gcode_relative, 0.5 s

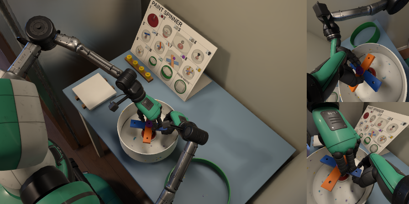R 490 -90 116, -33 33 -88, 70 71 0, 14, tips 15 26 124, 15 65 125, 7 45 63, -10 43 56, -22 42 50. L 445 -47 142, 1 2 -100, -28 96 2, 38, tips 15 -20 124, 24 -73 125, 6 -73 126, -10 -40 66, -22 -40 58. Base. Camera 131 -439 1096, 35 40 -85, 77 -64 1

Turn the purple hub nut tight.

T1 G91 G1 X0.0 Y0.0 Z0.0 A0.0 B0.0 C0.0 S0.6
T2 G91 G1 X0.6 Y0.3 Z-0.1 A-0.5 B-0.6 C40.6 S38.5
T2 M100 (index) -1.0 0.3 -0.1
T2 M100 (little) 0.5 1.3 1.9
